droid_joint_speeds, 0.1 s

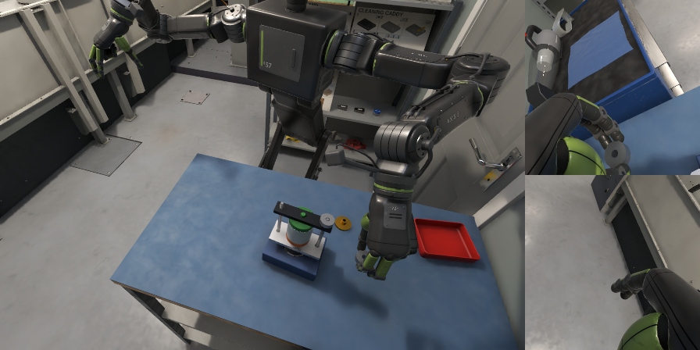R joints 63 68 -29 118 62 -108 53, 437 -375 271, -1 0 -100, 92 -39 -1, 96, tips 15 -12 123, 24 105 124, 6 106 125, -10 40 66, -21 39 60. L joints 121 69 -122 91 71 -64 55, 540 472 185, -1 0 -100, -88 -48 1, 22, tips 16 -29 124, 24 -65 125, 6 -66 125, -10 -43 56, -22 -42 51. Torso joints 458. Base. Camera 829 422 639, -57 -37 -74, -57 82 2

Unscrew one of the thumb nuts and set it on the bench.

[0.00, 0.00, 0.00, 0.00, 0.00, 0.00, 0.00, 0.00, 0.000, 0.000, 0.000, 0.000, 0.000, 0.000, 0.000, 0.000, 0.000, 0.000, 0.000, 0.000, 0.000, 0.000, 0.000, -0.63, 0.11, 0.02, -0.33, 0.68, 1.06, -1.72, 0.93, 0.001, 0.023, 0.010, 0.000, 0.000, 0.000, 0.008, -0.012, 0.003, 0.000, 0.000, 0.000, 0.000, 0.000, 0.000, 0.000, 0.000, 0.000, 0.00]
